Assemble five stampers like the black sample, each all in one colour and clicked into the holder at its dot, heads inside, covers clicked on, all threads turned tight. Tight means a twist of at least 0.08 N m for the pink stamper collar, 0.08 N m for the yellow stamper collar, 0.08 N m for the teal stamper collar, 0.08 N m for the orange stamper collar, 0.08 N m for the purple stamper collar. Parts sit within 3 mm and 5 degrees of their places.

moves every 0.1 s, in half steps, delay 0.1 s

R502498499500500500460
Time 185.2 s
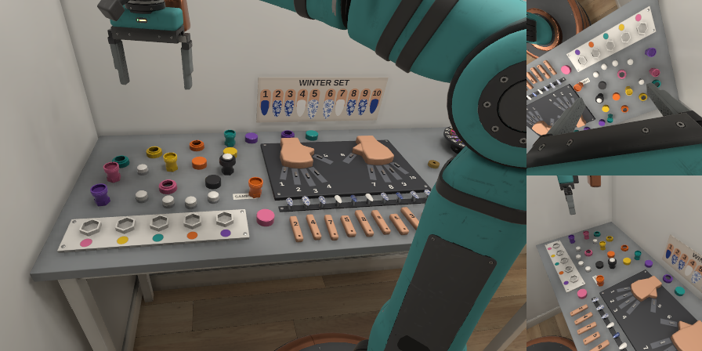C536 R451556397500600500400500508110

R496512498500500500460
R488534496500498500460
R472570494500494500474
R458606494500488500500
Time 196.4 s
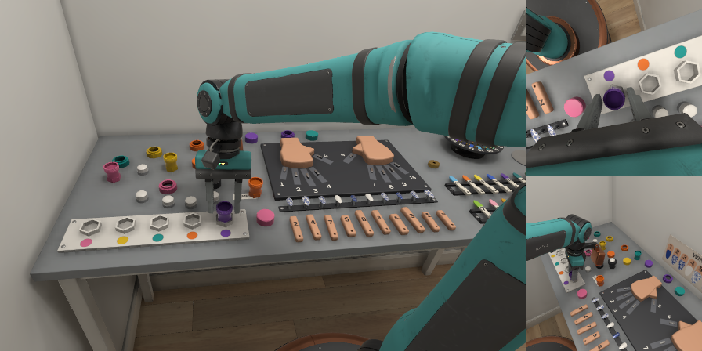C536 R483619379501597474400500495045

R501468502
R494452516507506500500
R480446543516518499500
R470458569525528498500
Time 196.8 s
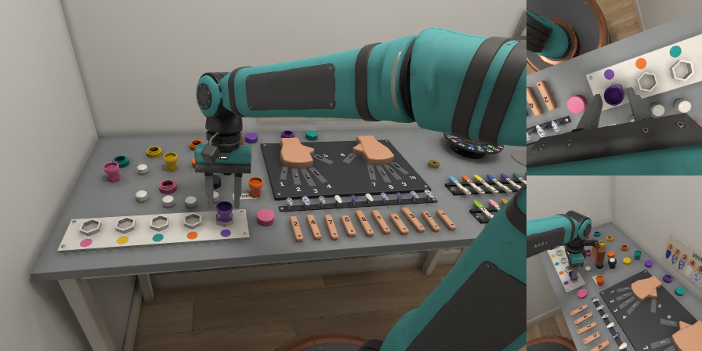C536 R483614381501597475400500497045

R464478585529536498500
R465504586531538497500
R468528577531536497500
R475542558526530496500
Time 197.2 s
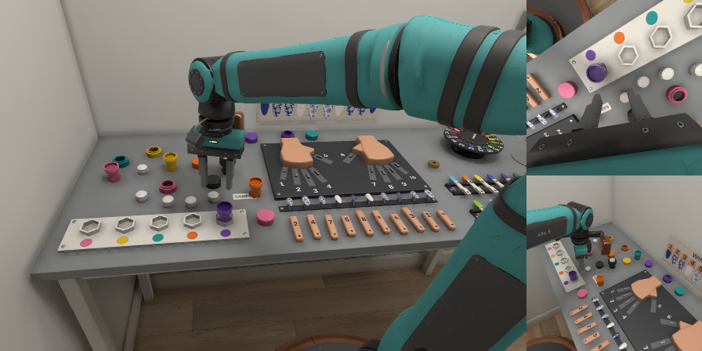C536 R477612395499600492402501517045

R486548537519520497500
R493540519
R500526507
hold
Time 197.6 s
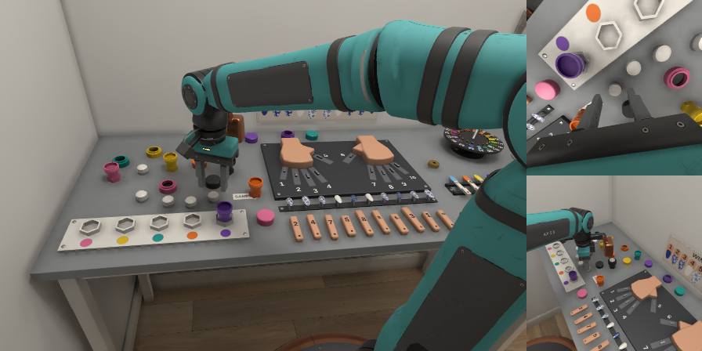C536 R475619400500600500403500526045

hold
hold
R501498497
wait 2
R502508499
R500518500
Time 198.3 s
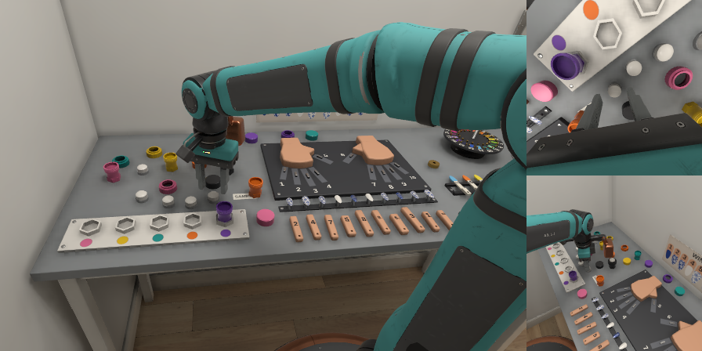C536 R475620400500600500403500526045

R500526500
R500528500
R502524499
R503518498
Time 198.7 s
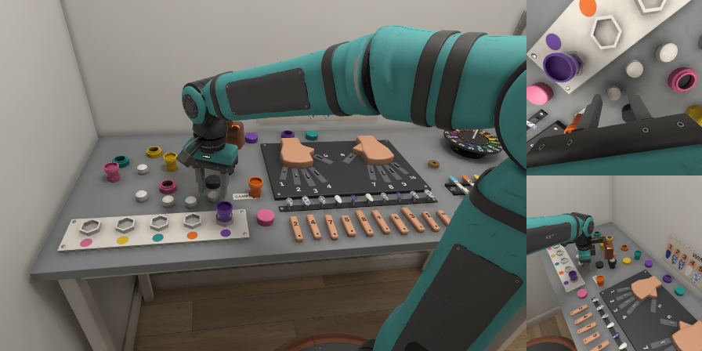C536 R475624400500600500403500526045

hold
hold
hold
R501498497500500500476
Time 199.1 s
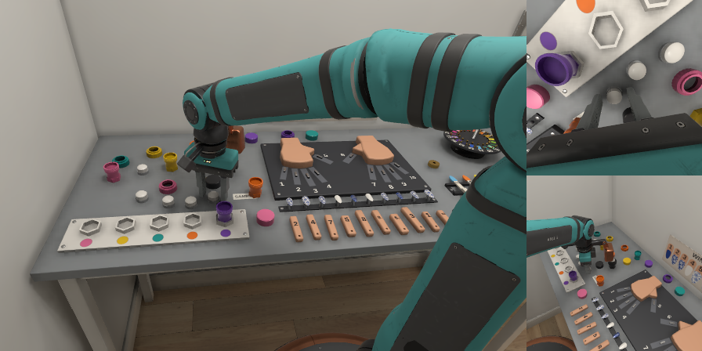C536 R475626400500600500403500526045

hold
hold
hold
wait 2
R502472499
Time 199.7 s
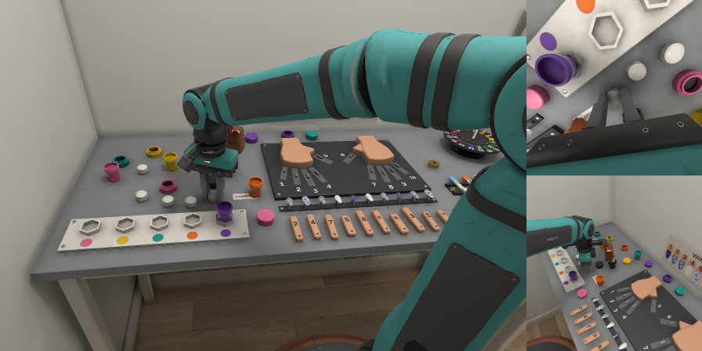C536 R475626400500600500403500526024

R505444492
R513406473
R525388446
R538404414
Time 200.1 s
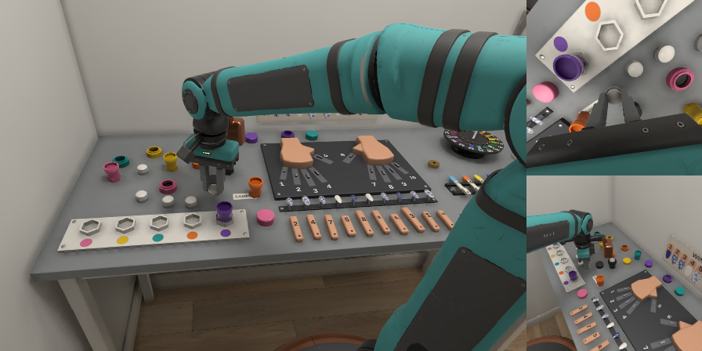C536 R476615397500600500403500526024

R547440394
R543482404
R532506427
R519512459
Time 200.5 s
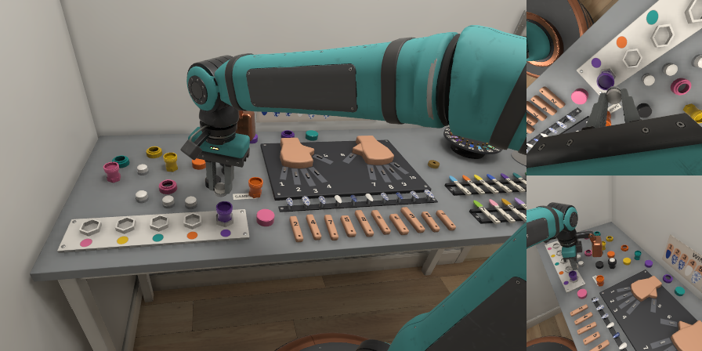C536 R482608384500600501403500526024

hold
R504502491
R501500494
hold
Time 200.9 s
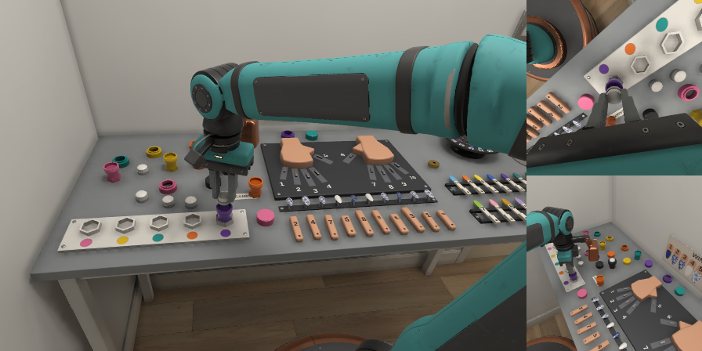C536 R484610380500600500403500526024

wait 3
R502506499
R502516499
R502520499
R499520498
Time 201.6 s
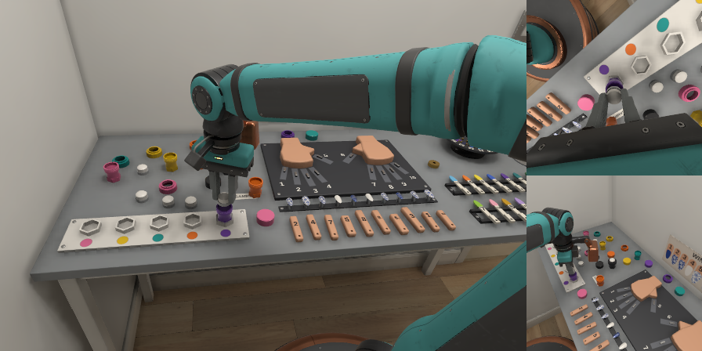C536 R484611380500600500403500526024

R499518498
R499518498
hold
R502508499
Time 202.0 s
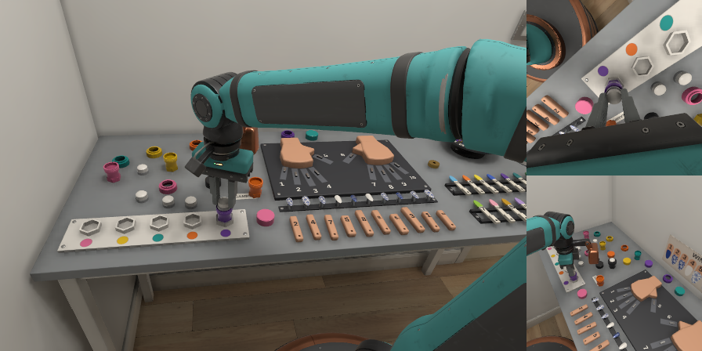C536 R483615380500600500403500526024

R502502499
hold
hold
R501500497500500500535
hold
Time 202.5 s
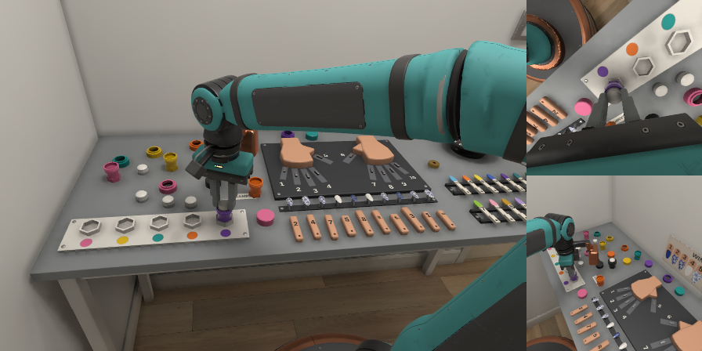C536 R483615380500600500403500526024

hold
hold
hold
hold
R502486503500498500500
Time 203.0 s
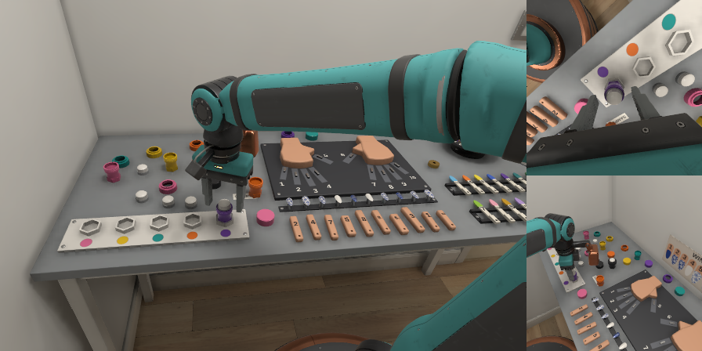C536 R483615380500600500403500526059

R506468513500494500500
R518454539500478500500
R535452577498454501500
R550460613496428500500
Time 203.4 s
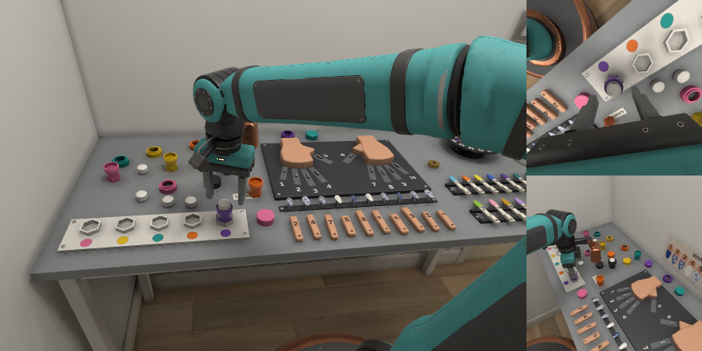C536 R485610385500600500401500517059

R560472635493406500500
R563480643492392498500
R564486644491384496500
R564490642492380495500
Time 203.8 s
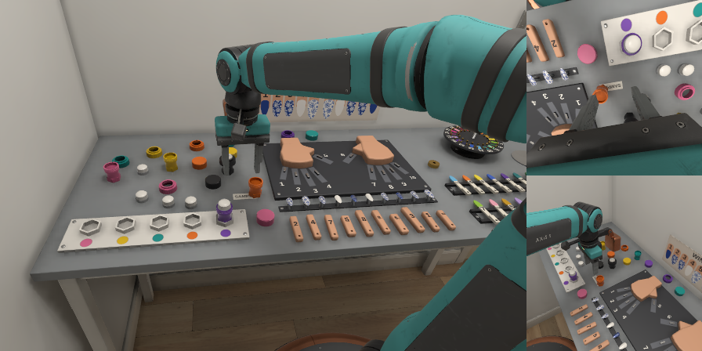C536 R493607403501600496404500472059

R565494639494378494500
R565496636495376492500
R563498636495376492500
R563498636496374490500
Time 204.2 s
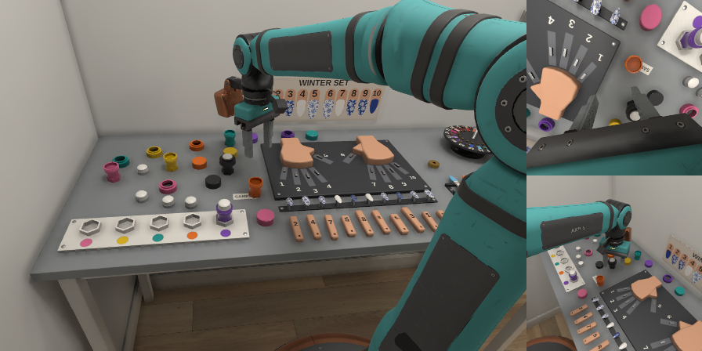C536 R503606428508600495447500415059

R561498637498374489500
R561500637500374488500
R561504641502376489500
R563510647502376489500
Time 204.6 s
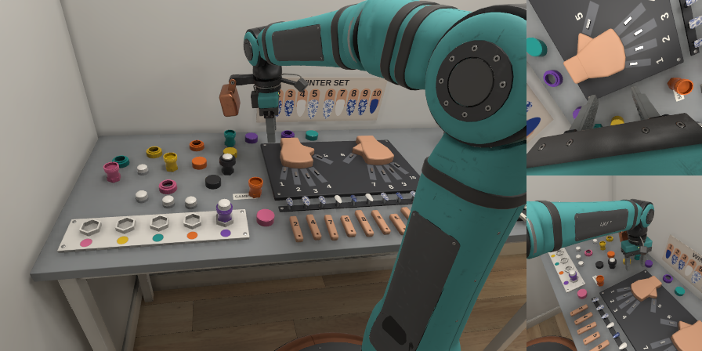C536 R512606449515599502511500401059

R565520653505378490500
R562532650506386491500
R558548639506398491500
R547556610506420494500
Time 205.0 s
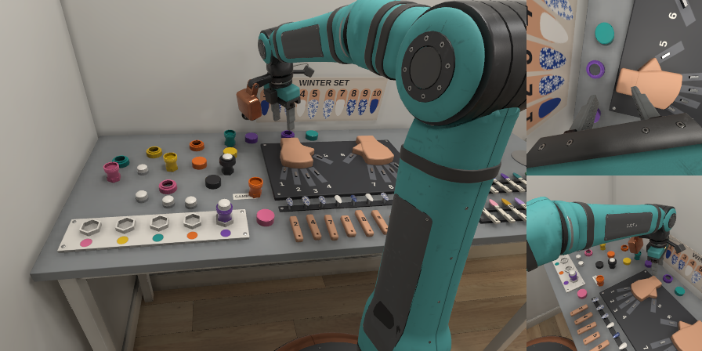C536 R522611472515598513567500425059

R531560575505444497500
R517552541503468498500
hold
R503516505
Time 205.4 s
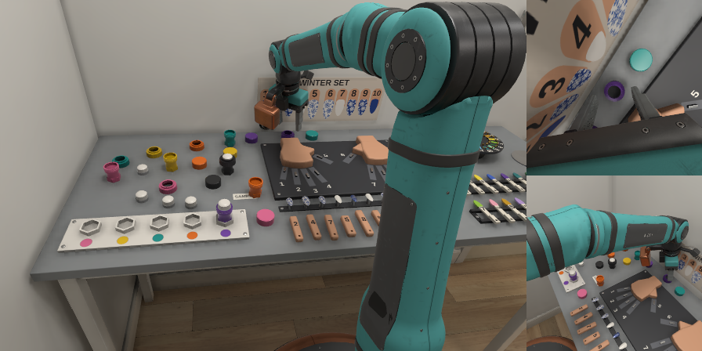C536 R525619482513598518583500444059

hold
hold
hold
hold
R500508496
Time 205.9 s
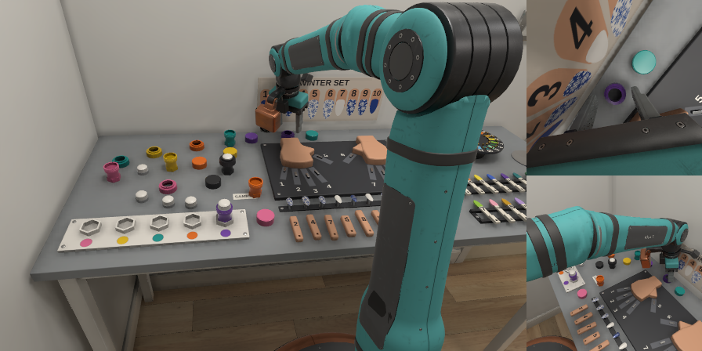C536 R526620482513597518583500444059

R500520496
R500530496
R501532497
R501526497
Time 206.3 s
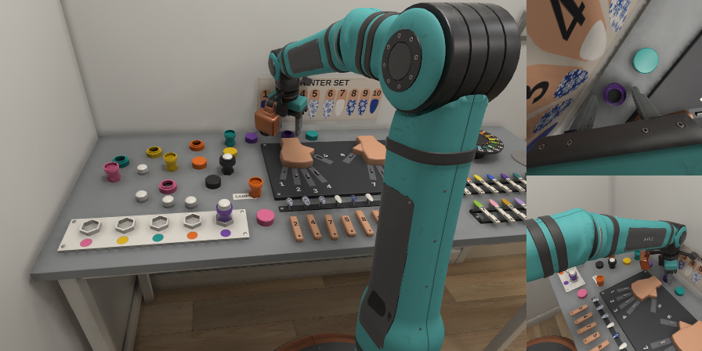C536 R525624482513597518583500444059

R501518497
R501510497
hold
hold
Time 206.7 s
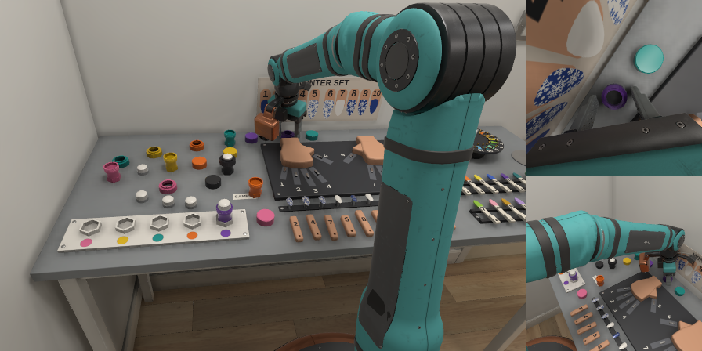C536 R525627482513597518583500444059

R502498499501500502460
R502498499500500500460
R502496499500500500460
R501496497500500500490
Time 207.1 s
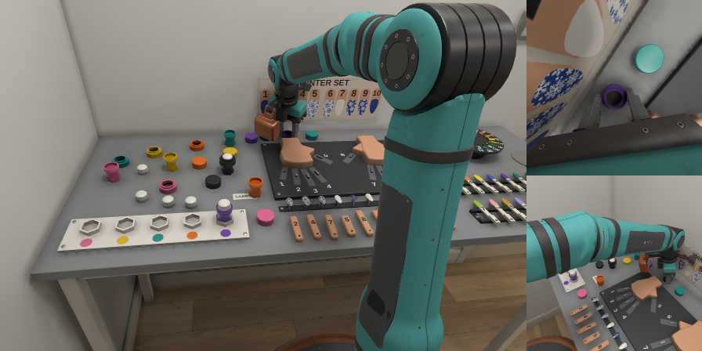C536 R525627482513597518583500444042

R501496497500500500490
R501498497500500500490
R502498499
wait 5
R500470496501498502500
R497440488501494502500
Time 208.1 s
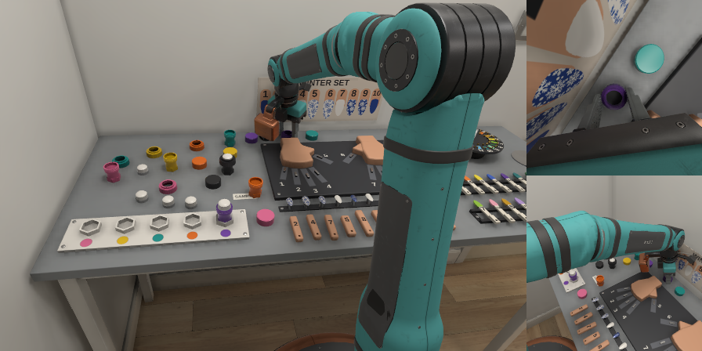C536 R525627482513597518583500444042

R487404461503484501500
R474384429500472500500
R458386394500462500500
R447400368500454500500
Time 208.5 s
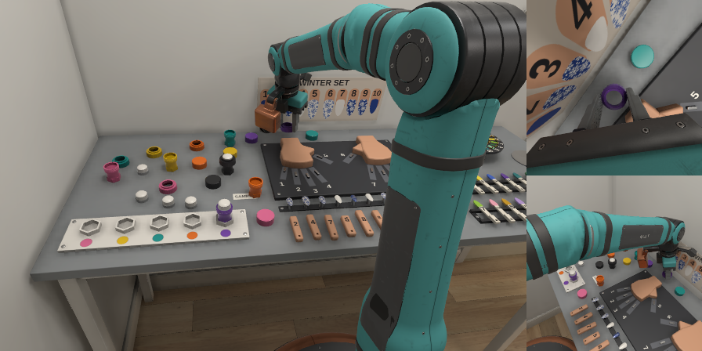C536 R523614476511597520588500452042

R437426348500448500500
R433448336500442500500
R430468331498440501500
R430484327498438501500
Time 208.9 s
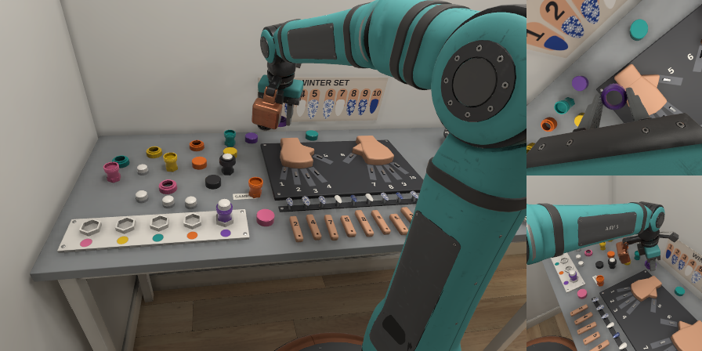C536 R513602453505597523598500478042

R429494325498436501500
R428498323498436501500
R427500322498436501500
R428502323498438501500
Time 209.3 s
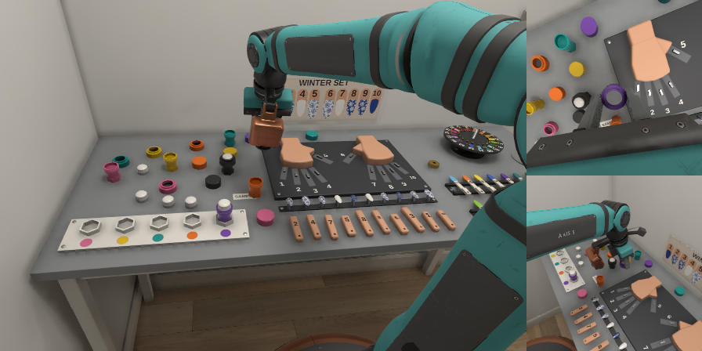C536 R502601427498597523599500511042

R429506322498442501500
R430512324498446501500
R433518332498452501500
R437526346498458501500
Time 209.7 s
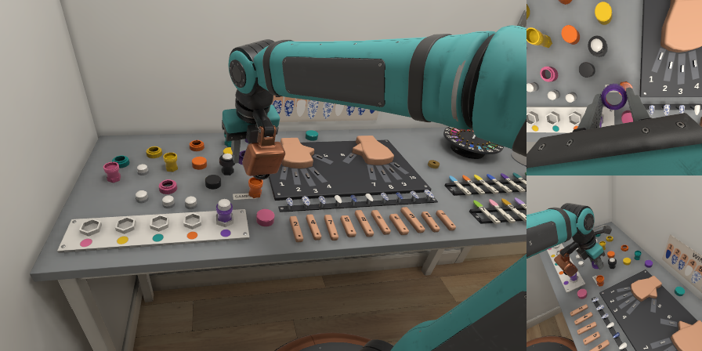C536 R491602400491597521591499541042

R451534379498468501500
R466540417498480501500
R482534452
hold
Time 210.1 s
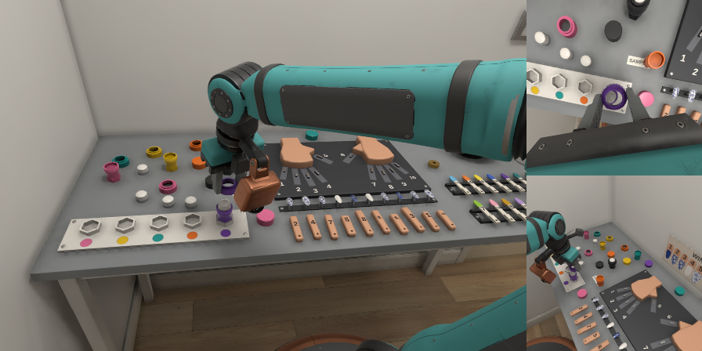C536 R484607382488597520584500555042

hold
R500500496500498500500
hold
hold
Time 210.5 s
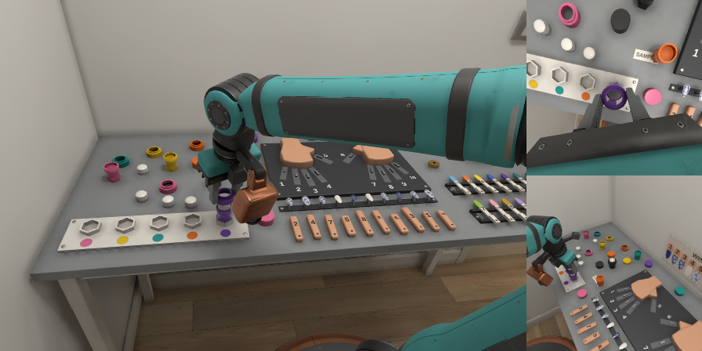C536 R483609380487597519583500556042

hold
hold
hold
R499498498
R497500499
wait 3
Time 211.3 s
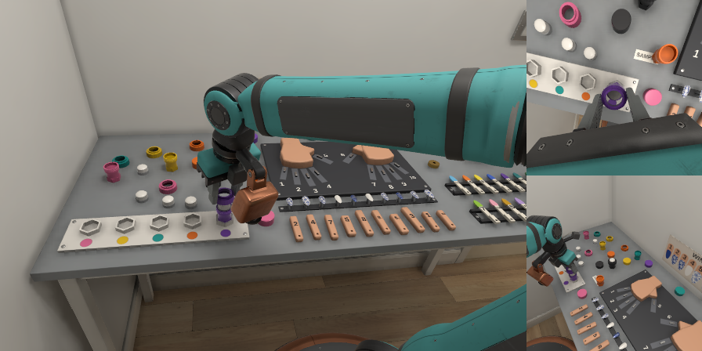C536 R483609381487597519583500556042

hold
R501506497
R501514497
R502522499
R502524499
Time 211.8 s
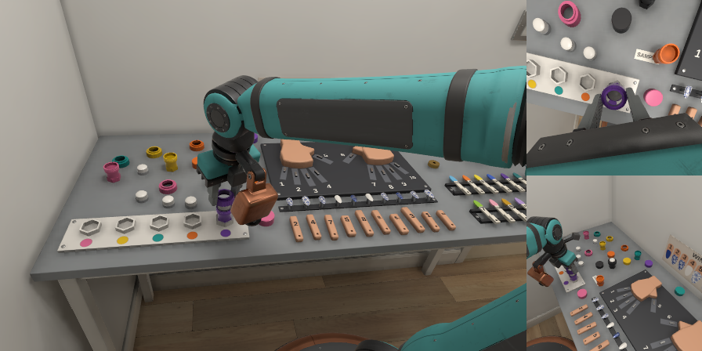C536 R483611381487597519583500556042

R502522499
R501520497
R499516498
R499514498500506500500
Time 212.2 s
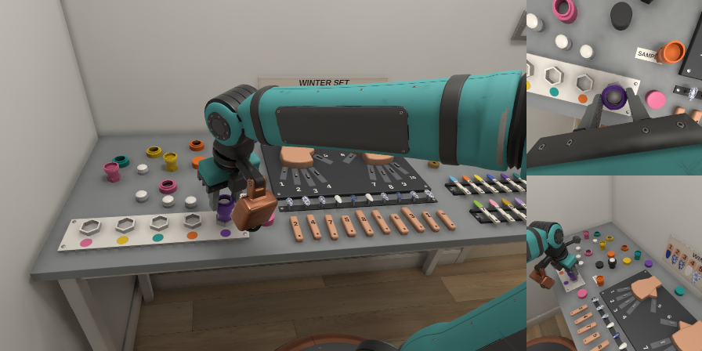C536 R483615381487597519583500556042

R499508498500536500500
R502504499500572500500
R502502499500602500500
R502502499500620500500
